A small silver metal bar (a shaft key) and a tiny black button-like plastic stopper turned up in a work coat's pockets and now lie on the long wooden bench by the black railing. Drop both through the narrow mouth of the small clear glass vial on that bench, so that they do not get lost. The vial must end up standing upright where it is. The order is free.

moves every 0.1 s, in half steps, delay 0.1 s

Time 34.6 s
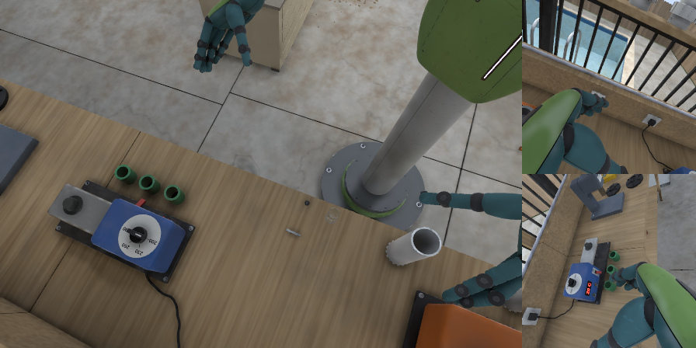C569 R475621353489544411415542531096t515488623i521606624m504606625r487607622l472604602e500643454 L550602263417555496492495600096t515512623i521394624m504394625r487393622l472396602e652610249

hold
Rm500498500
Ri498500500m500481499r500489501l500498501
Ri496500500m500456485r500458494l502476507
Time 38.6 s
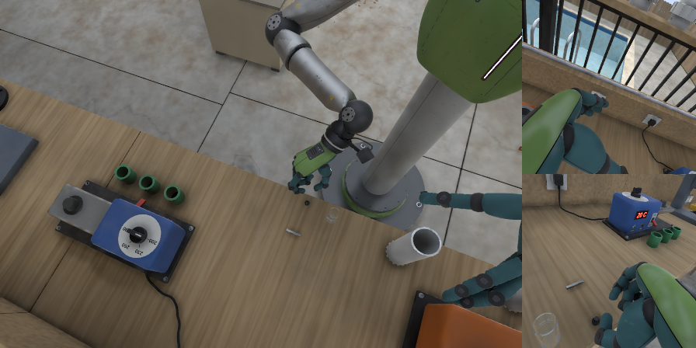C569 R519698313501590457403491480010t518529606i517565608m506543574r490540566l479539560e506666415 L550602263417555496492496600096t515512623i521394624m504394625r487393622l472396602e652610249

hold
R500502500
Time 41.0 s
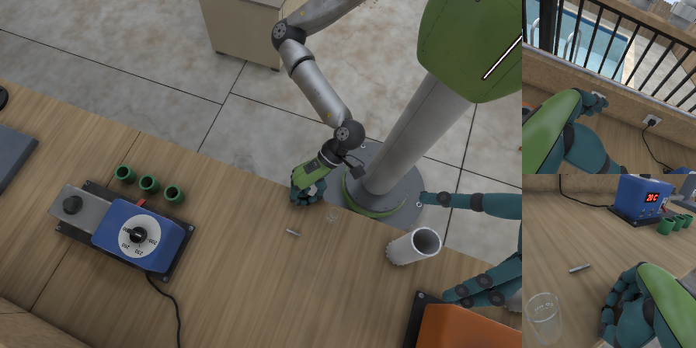C569 R518712310501590457403491480000t518536607i519555609m506543574r490540566l479539560e509671415 L550602263417555496492495600096t515512623i521394624m504394625r487393622l472396602e652610249

R500492500t501503498i501496498l501500497
R502478499m500500497r500500497e490488493
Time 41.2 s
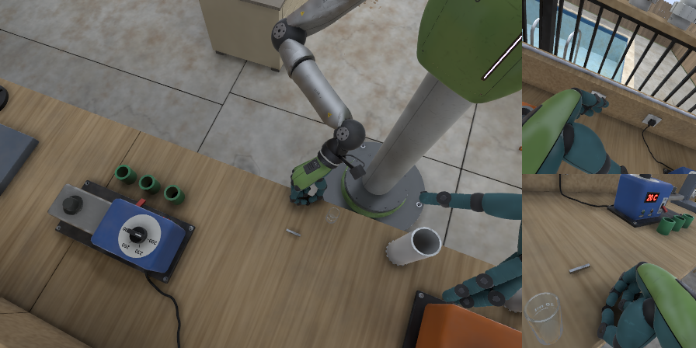C569 R518712310501590457403491480000t517535606i519554608m506543573r490540565l479539559e509671415 L550602263417555496492495600096t515512623i521394624m504394625r487393622l472396602e652610249

R505456496m500500497r500500497l501501497
R512436493500498500500m500500497r500500497
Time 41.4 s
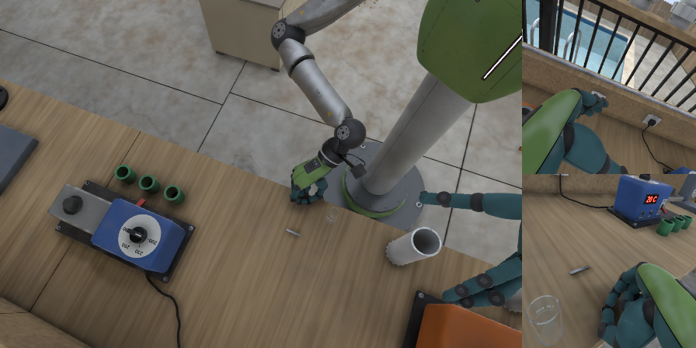C569 R518709310501590457402491480000t518535606i519554608m506543571r490540563l479539557e508668414 L550602263417555496492495600096t515512623i521394624m504394625r487393622l472396602e652610249

R527424486500492500500m500500497l500500498
R541424480502488499500t500504498m500500497r500501498l500501498e489474461
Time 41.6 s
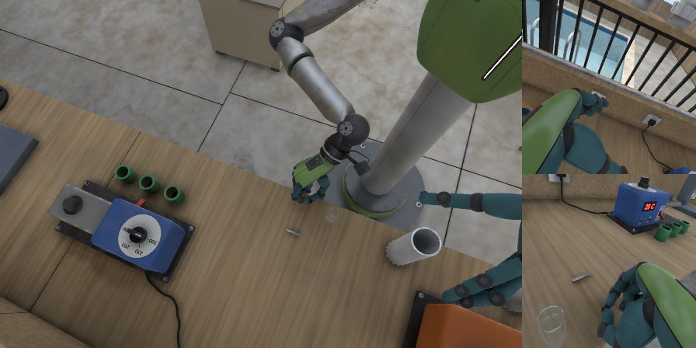C569 R520701308501590457403491478000t518535606i519554608m506543569r490540561l479540555e507667411 L550602263417555496492496600096t515512623i521394624m504394625r487393622l472396602e652610249

R548440475502486499500m500501498e494478457
R551464473500484500500e502488460
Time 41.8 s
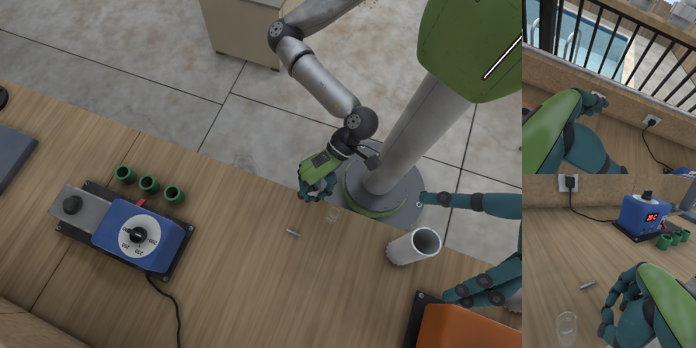C569 R525693306504590457404491473000t518535606i519554608m506543567r490540559l479540554e506664406 L550602263417555496492496600096t515512623i521394624m504394625r487393622l472396602e652610249

R540492478500488500500m500501499r499501499
R525512487500494500500
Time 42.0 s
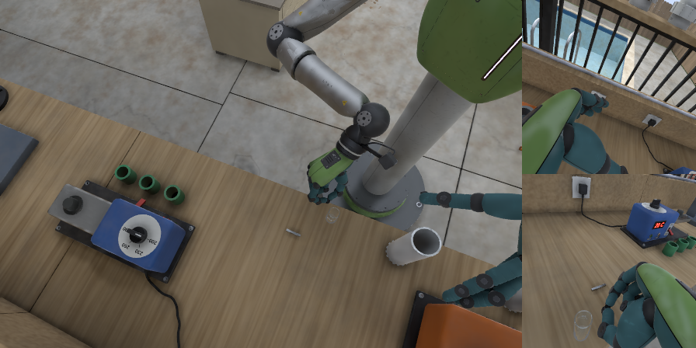C569 R531690303506590458406491468000t518536606i519554608m506544566r490541559l479541553e507664403 L550602263417555496492496600096t515512623i521394624m504394625r487393622l472396602e652610249

R510516493
R502508499
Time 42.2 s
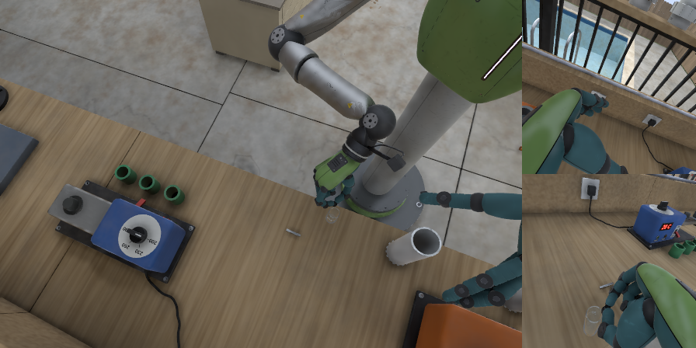C569 R533692302507591458406491467000t518536606i519554608m506545565r490541559l479541553e508665402 L550602263417555496492495600096t515512623i521394624m504394625r487393622l472396602e652610249

hold
hold
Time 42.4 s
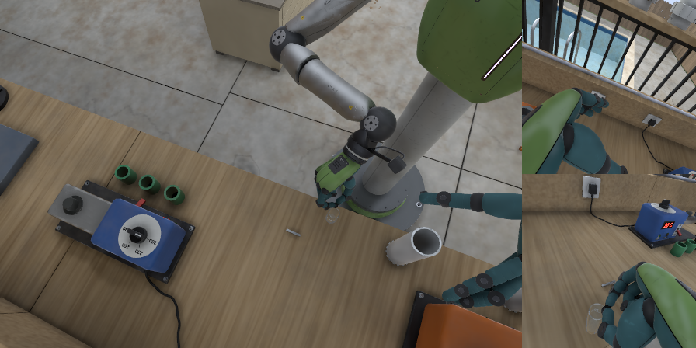C569 R533693302507590458406491467000t518536606i519554608m506545565r490541559l479541553e508665403 L550602263417555496492496600096t515512623i521394624m504394625r487393622l472396602e652610249

hold
R500502491
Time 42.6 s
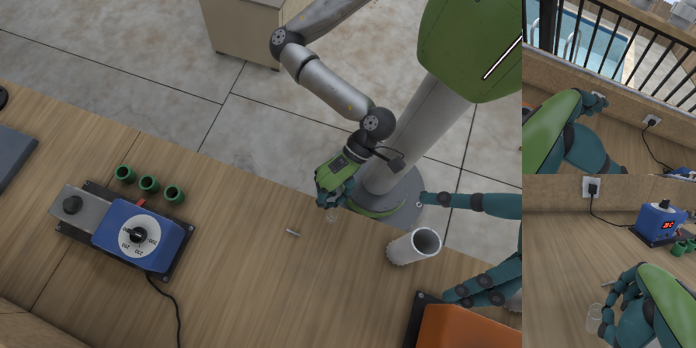C569 R533693302507590458406491467000t518536606i519554608m506545565r490541559l479541553e508665403 L550602263417555496492495600096t515512623i521394624m504394625r487393622l472396602e652610249

R502504484
R499512483
